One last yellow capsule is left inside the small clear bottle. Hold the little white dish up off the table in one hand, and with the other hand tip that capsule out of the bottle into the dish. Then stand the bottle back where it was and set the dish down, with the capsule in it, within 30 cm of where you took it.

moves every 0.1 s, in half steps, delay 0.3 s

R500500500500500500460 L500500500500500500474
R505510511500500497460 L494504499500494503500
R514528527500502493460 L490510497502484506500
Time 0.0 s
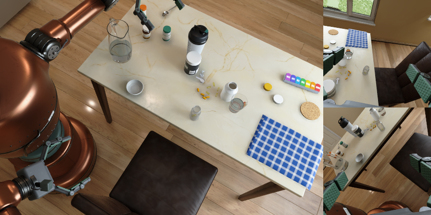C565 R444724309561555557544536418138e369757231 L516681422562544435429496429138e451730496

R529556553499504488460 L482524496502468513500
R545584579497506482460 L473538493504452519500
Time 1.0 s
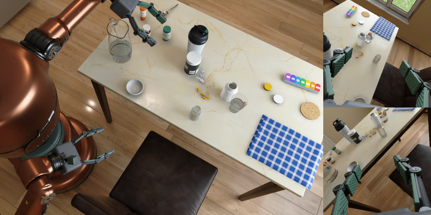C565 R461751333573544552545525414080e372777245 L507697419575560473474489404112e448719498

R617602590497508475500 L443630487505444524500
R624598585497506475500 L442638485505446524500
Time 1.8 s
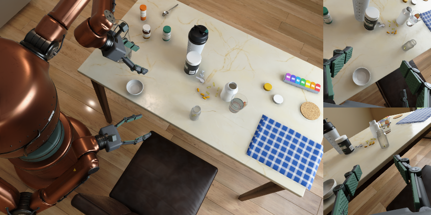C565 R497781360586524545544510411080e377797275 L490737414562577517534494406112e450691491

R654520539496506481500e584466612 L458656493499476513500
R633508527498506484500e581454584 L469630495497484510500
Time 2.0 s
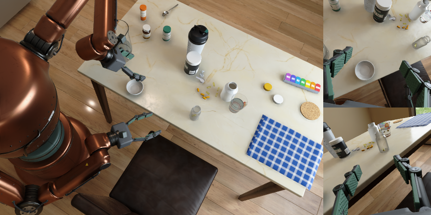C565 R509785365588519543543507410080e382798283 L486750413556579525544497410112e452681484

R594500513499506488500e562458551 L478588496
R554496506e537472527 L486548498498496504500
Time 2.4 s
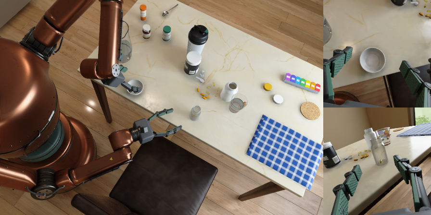C565 R532789371591510541541501409080e395793299 L481773412548582532555500417112e460669463

L499500498498500501500
hold
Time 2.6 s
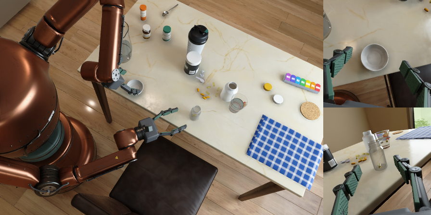C565 R536788371591509540540500408080e399790302 L479777412547582532556500417112e462669458

L500500500
hold
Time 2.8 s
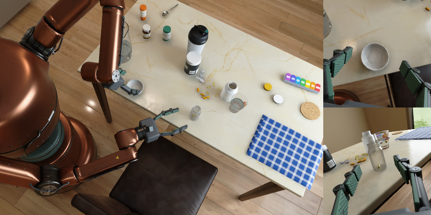C565 R536788371591508540540500408080e400789302 L479777412547582532556500417112e463669457

R510502503 L501508502
R525504511 L505524504
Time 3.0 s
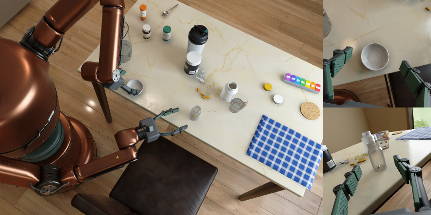C565 R536788371592508539540500408080e400789302 L479777412546583532556500417112e463669458

R548508525 L510544507
R570512535 L517564513e530528476
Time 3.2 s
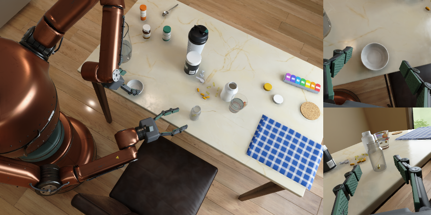C565 R536788371592509539539500408080e400789302 L479777412547583531556500417112e463669458

R581512537 L518572514e534538478
R583512536 L521572515e533542481
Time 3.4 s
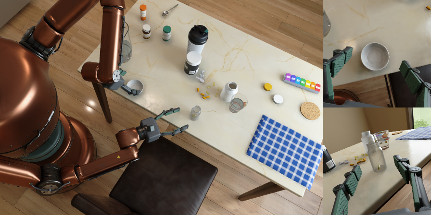C565 R538789372592508539540500408080e401788302 L480779412546583531556500417112e463669458

R570508528 L517560513e525532484
R552504517 L513544508
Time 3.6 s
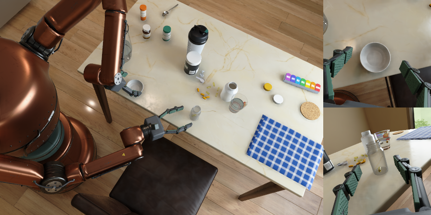C565 R544790375591508540540501408080e406783304 L481784413546583532556500417112e465670455

R532498506 L506526505
hold
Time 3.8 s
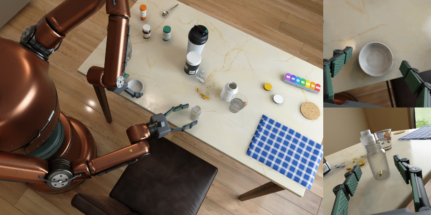C565 R550791378591508540540501408080e414774306 L483790414546583532556500417112e468673453

R507498500
hold
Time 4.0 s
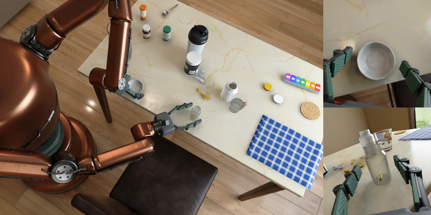C565 R554791380591508540540500408080e420765310 L484793415547583532556500417112e470675452

L500500500
hold
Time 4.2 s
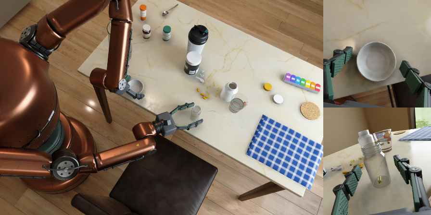C565 R555791380592508539540500408080e421762312 L484794415546583532556500417112e470676452

R500500500500500500462 L500500500500500500466
hold
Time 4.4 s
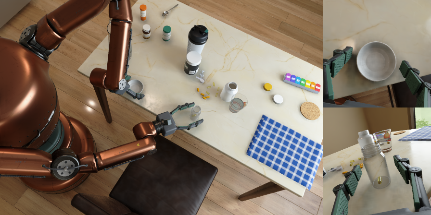C565 R556791380592508539540500408080e422761313 L484794415546583531556500417112e470676452

hold
hold
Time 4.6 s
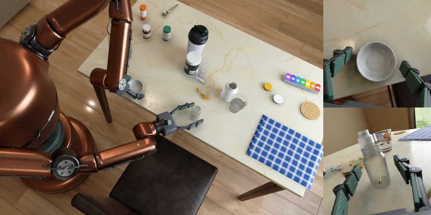C565 R556791380592508539540500408080e422761313 L484794415546583531556500417112e470676452

hold
hold
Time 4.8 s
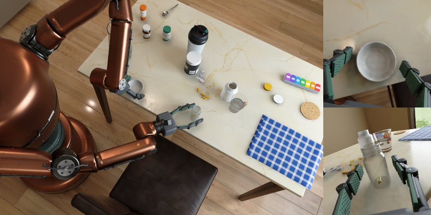C565 R556791380592508539540500408067e422761313 L484794415546583531556500417112e470676452

hold
hold
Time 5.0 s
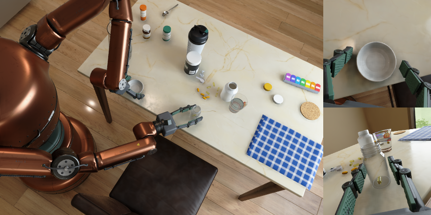C565 R556791380592508539540500408050e422761313 L484794415546583531556500417108e470676452

R497498500500500500497
hold
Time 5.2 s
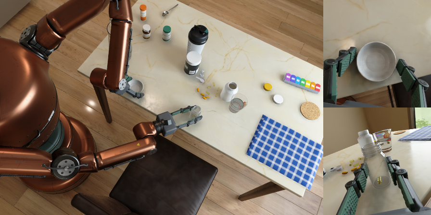C565 R556791380592508539540500408044e422761313 L484794415546583531556500417093e470676452

R499498498
R500490500 L500492500500500500495
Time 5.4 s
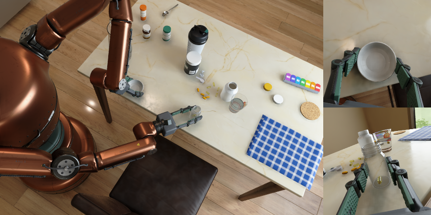C565 R556791380592508539540500408044e422761313 L484794415546583531556500417082e470676452

R500476500 L502482499
R495452514492498496500 L517462503500508500500
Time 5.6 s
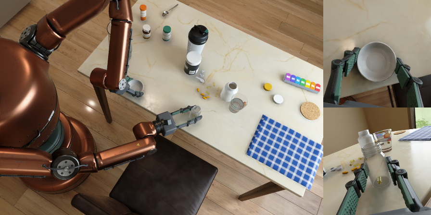C565 R555791380591509539540500408044e422761313 L484794415546583531556500417082e470676452

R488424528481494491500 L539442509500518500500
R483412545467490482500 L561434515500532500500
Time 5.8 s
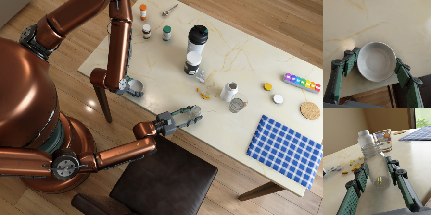C565 R556791380591509539540500408044e422761313 L484794415546583531556500417081e470676452

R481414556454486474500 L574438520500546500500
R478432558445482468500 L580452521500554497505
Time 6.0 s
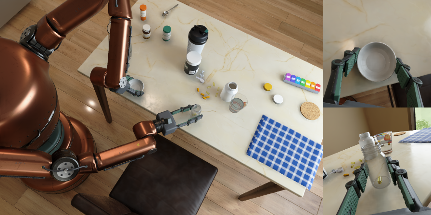C565 R555788380591509540540499408044e422761312 L485791415547583531555500416082e469676454

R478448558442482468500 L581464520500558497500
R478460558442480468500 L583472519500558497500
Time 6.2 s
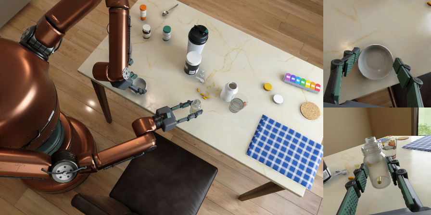C565 R554781384591508541542489410045e421763311 L490786416549583526548500412083e464676464

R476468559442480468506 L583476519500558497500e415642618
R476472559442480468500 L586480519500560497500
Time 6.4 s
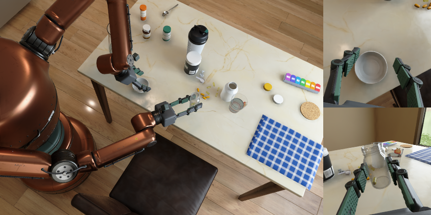C565 R553775389589507544544472415045e421763311 L496782418552583519534500406083e458682478

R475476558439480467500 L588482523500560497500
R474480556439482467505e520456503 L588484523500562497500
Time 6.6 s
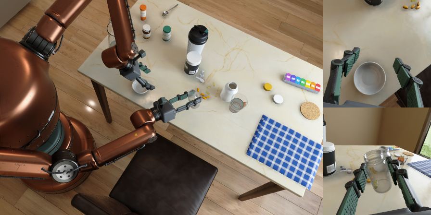C565 R551773393588506548545456422046e422761310 L503780419554583511520500402083e451692490

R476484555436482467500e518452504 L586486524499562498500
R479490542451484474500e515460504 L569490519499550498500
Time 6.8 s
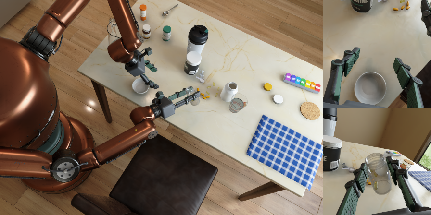C565 R549771398586506551545441433046e424757310 L509779421555583502504500400080e445702498

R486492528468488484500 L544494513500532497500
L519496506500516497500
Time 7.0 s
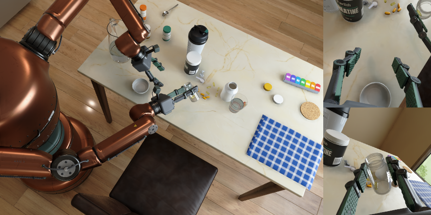C565 R547769402584508554542427446045e425753310 L516778423555583494488500401078e440709502

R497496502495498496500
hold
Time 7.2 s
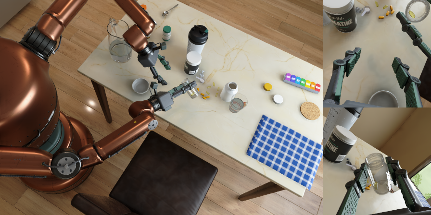C565 R546768406582509556538417458044e426750311 L521777424553583486475500403078e437713504

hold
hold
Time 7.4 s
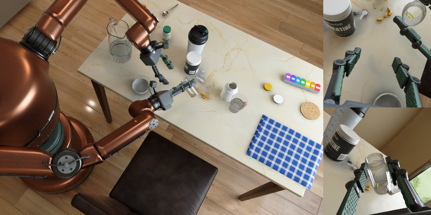C565 R545768406581510557537415462044e427748311 L523777425553583484471500404078e436714505

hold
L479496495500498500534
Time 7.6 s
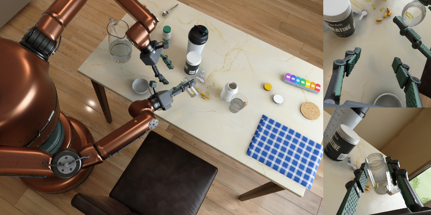C565 R545768406581510557536415463044e427748311 L523777425553583483470500404078e436714505

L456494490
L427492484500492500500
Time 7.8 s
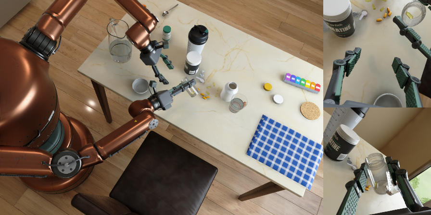C565 R545768406581510557536415462044e427748311 L523777425553583483470500405078e436714505

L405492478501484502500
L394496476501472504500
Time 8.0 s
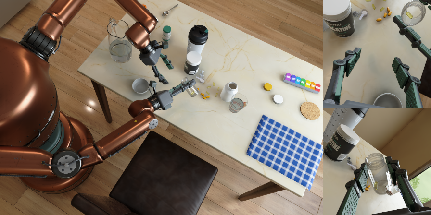C565 R545768406582510557536415462044e427749311 L522777425553583484471500404080e435714505

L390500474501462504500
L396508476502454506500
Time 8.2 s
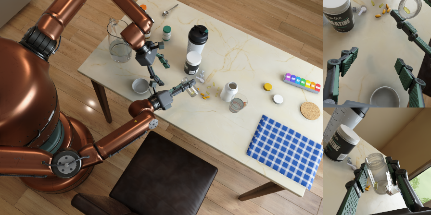C565 R545768406581509557536415462044e427749311 L517776423554583484472500404094e434716506

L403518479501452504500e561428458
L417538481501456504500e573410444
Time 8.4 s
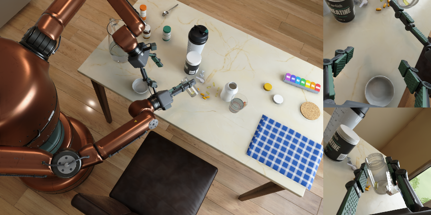C565 R545768406582509557536415462044e427749311 L508776421554583488479500402112e433716507

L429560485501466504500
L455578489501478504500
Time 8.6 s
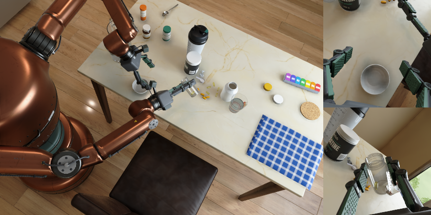C565 R545768406582509557536415462044e427749311 L500776420554584495491499400112e435715505

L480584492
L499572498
